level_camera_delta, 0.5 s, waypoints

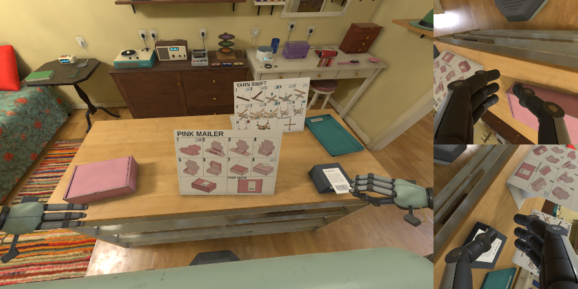R 483 529 231, -64 64 43, -53 -77 36, 25, tips 0 -22 145, 23 21 146, 0 21 146, -23 21 146. L -442 537 150, 56 79 26, -83 55 8, 21, tips 0 20 145, 23 -18 146, 0 -18 147, -23 -18 146. Base. Head -5 50. Camera 1527, 0 77 64, 100 0 0

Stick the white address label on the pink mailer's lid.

R499500501500500500501t500500500i500500500m500500500r500500500 L500500500500500500501t500501500i500501500m500500500r500500500 B508435501
